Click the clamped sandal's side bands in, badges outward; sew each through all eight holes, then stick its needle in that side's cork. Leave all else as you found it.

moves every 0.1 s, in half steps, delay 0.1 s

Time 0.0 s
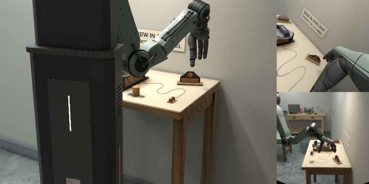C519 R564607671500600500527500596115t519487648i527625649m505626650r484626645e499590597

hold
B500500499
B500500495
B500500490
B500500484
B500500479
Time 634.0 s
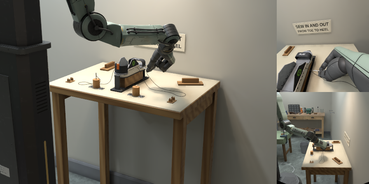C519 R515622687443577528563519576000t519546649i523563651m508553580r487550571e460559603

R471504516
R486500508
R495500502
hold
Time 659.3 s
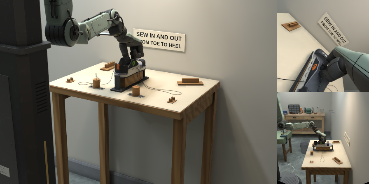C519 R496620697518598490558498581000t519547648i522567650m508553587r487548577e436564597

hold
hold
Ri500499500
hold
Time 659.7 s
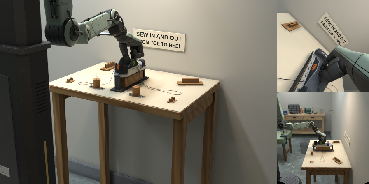C519 R496620697518598490558498581000t519547648i522567650m508553587r487548577e436564597

Ri500500501m500500503r500500502
Rt500503501i500497501
Ri500496500
Rt501500500
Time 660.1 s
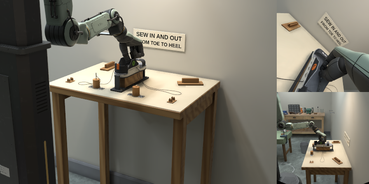C519 R496620697518598490558498581000t519548649i522567651m508552588r487548579e436564597

Rt501502499i501496499m499500500r500500499
Rm500500499
Rr500500498
hold
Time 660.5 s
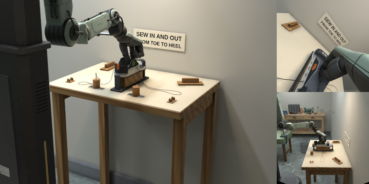C519 R496620697518598490558498581000t519547649i522565651m508552588r487548579e436564597

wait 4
R500500500
R499500502
R496500503
hold
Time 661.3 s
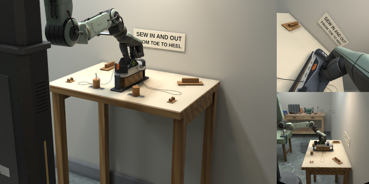C519 R496620697518598490558498581000t519547649i522564651m508552587r487548577e436564597

R497500501
hold
hold
hold
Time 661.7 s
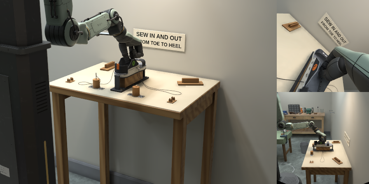C519 R495620697518598490558498581000t519547649i522564651m508552587r487548577e436564597

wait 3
Rt500501500i500499500
Rt501500500i501500500
Rt500499500i500501500
hold
Rt500499500i500501500
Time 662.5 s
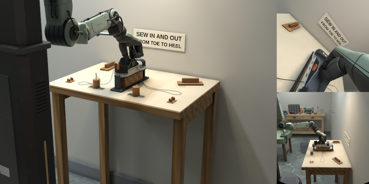C519 R495620697518598490558498581000t520547649i523565651m508552587r487548577e436564597

Rt500498500i500502500
Rt500496500i499505500
Rt500497500i499506500
Ri499505500
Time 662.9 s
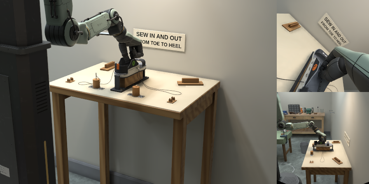C519 R495620697518598490558498581000t519544649i522567651m508552587r487548577e436564597

Ri499504500
hold
Ri500499500
hold
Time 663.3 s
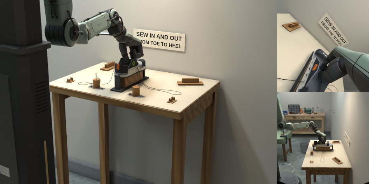C519 R495620697518598490558498581001t519543649i521572651m508552587r487548577e436564597

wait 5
R502500501
R503500499
R504500497t500501499
hold
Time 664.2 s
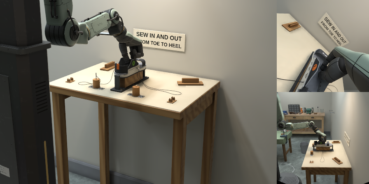C519 R496620697518598490558498581000t519543649i522570651m508552587r487548577e436564597

hold
hold
Rt500499501m500500501
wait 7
R503502499
hold
hold
hold
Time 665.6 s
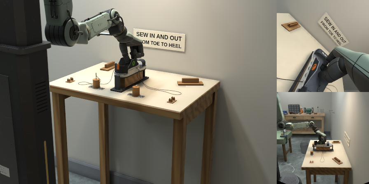C519 R496620697518598490558498581000t520542649i522570651m508552588r487548577e436564597

Rm499500500
Rt500501499
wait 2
Rm501500500
hold
Rt500499501i500501500
R499500497
R498500499
Rm500500501
hold
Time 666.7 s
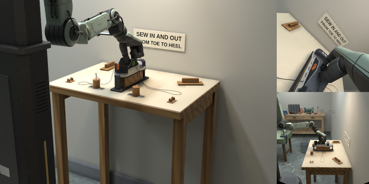C519 R496620697518598490558498581000t519542649i522571651m508553587r487548577e436564597

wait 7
Rt500505500i500495500m499500502r500500502
Rt500507500i500494500
Ri501493500
Rt500502499
Rt500503499i501496499m501500500r500500499
